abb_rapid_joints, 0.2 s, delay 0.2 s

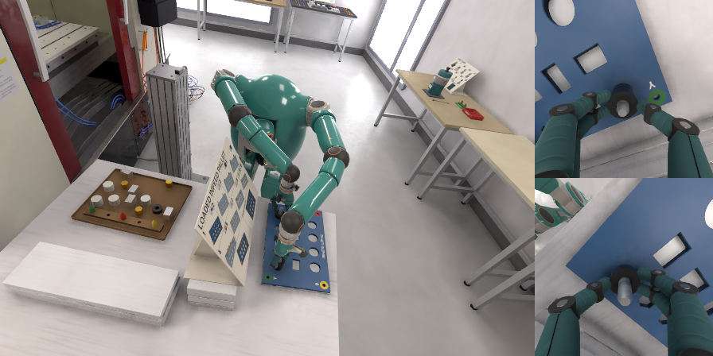R joints 117 -10 -107 54 119 -62 13, 369 232 44, 1 1 -100, 40 92 1, 33, tips 0 -25 145, 12 25 146, -12 24 146. L joints 95 49 -100 52 -69 72 5, 608 306 64, -2 0 -100, 97 -23 -2, 33, tips 0 25 145, 12 -25 146, -12 -25 146. Torso joints 471. Base. Camera 1190 328 969, -73 -16 -67, -35 92 15
T_ROB_R: MoveAbsJ [116.9,-10.5,-106.7,54.2,118.8,-62.5,13.2], vmax, fine, tool0;
T_ROB_R: g_MoveTo 32.5;
T_ROB_R: Set_thumb [0.0,-25.0,145.0];
T_ROB_R: Set_index [11.5,25.1,146.3];
T_ROB_R: Set_middle [-11.5,24.1,145.9];
T_ROB_L: MoveAbsJ [94.7,49.3,-99.6,52.2,-69.5,71.5,5.3], vmax, fine, tool0;
T_ROB_L: g_MoveTo 32.6;
T_ROB_L: Set_thumb [0.0,25.0,145.1];
T_ROB_L: Set_index [11.5,-24.6,146.0];
T_ROB_L: Set_middle [-11.5,-24.7,146.1];
Set_torso [471.1];
Set_base [0.0,0.0,0.0];

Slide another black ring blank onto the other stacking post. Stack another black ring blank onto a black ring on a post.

T_ROB_R: MoveAbsJ [116.8,-10.6,-106.7,54.0,118.8,-62.6,13.1], vmax, fine, tool0;
T_ROB_R: g_MoveTo 33.6;
T_ROB_R: Set_thumb [0.0,-26.2,145.1];
T_ROB_R: Set_index [11.5,26.2,146.4];
T_ROB_R: Set_middle [-11.5,26.2,145.9];
T_ROB_L: MoveAbsJ [94.5,49.3,-99.6,52.2,-69.6,71.2,5.4], vmax, fine, tool0;
T_ROB_L: g_MoveTo 33.7;
T_ROB_L: Set_thumb [0.0,26.2,145.2];
T_ROB_L: Set_index [11.5,-25.8,146.1];
T_ROB_L: Set_middle [-11.5,-25.8,146.2];
Set_base [0.0,-0.1,0.0];
